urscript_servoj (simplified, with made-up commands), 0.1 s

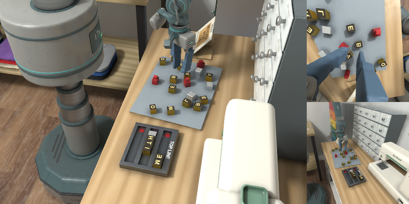R joints 13 48 119 -2 13 -57, 474 -102 832, 0 -1 -100, -73 69 -1, 28. Torso joints 266. Camera 489 -1059 1581, -8 71 -70, 100 9 -2
servoj([0.2214, 0.8298, 2.0799, -0.0418, 0.2218, -0.9918])
rq_move(175)
set_torso([0.266])

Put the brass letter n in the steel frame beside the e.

servoj([0.1115, 0.8436, 2.0791, 0.0089, 0.2112, -0.8528])
